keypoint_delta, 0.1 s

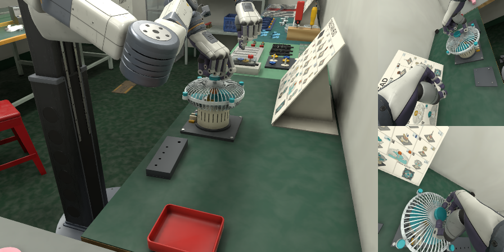R 74 308 838, 0 100 0, 83 0 -56, 18, tips 17 24 106, 17 70 107, 6 44 66, -10 41 60, -22 40 54. L 185 268 1076, 0 100 0, -20 0 98, 0, tips 15 -37 125, 16 -56 126, 6 -43 74, -10 -40 66, -21 -39 60. Base. Camera 459, 0 48 88, 100 0 0

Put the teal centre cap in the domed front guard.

R501501498499499502492501507t500502499i500497499m500500500r500500500l500500500 L500500500t500500500i500500500m500500499r500500500l500500500 B500500500
